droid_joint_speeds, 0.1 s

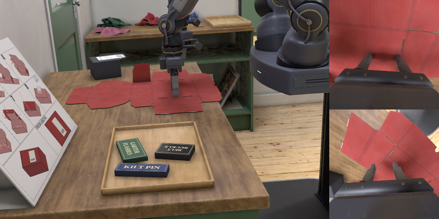R joints -12 38 4 110 -43 38 8, 450 -117 73, 13 -2 -99, -65 76 -10, 50. L joints -24 53 -11 97 -18 37 31, 470 71 15, 0 0 -100, 0 100 0, 70. Torso joints 489. Base. Camera 541 1457 407, -2 -95 -31, -100 4 -6

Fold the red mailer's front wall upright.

[-0.22, -0.22, -0.12, 0.55, -0.53, -0.39, 0.00, 0.54, 0.00, 0.00, 0.00, 0.00, 0.00, 0.00, 0.00, 0.36, 0.000, 0.000, 0.000, 0.00]
